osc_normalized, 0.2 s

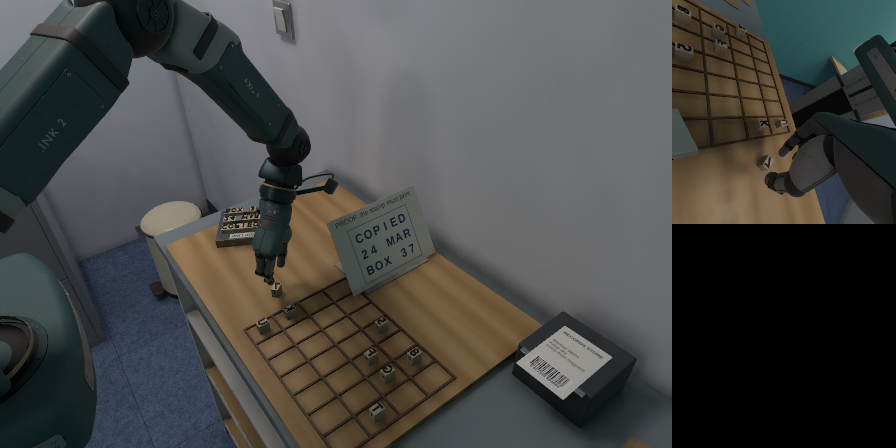R 469 165 68, 1 19 -98, -81 -58 -12, 17, tips 16 24 124, 16 69 125, 6 44 74. Base. Camera 207 -482 655, 43 69 -58, 82 -57 -6

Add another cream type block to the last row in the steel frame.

[-0.023, -0.011, -0.030, -0.047, 0.005, -0.046, 0.65, 0.000, 0.000, 0.000, 0.000, 0.000, 0.000, 0.000, 0.000, 0.000, 0.000, 0.000, 0.000]
